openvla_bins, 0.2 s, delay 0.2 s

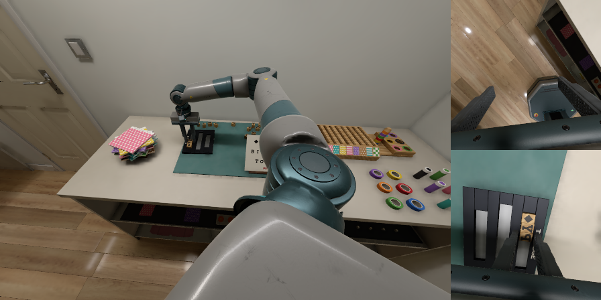R -193 -55 825, -1 69 72, -100 -2 1, 32. L -556 198 261, 0 70 72, 57 -59 57, 128. Base. Head -55 46. Camera 589, 0 -70 -72

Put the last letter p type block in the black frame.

136 117 121 128 125 124 64 128 128 128 128 128 128 255 128 128 128 128 128
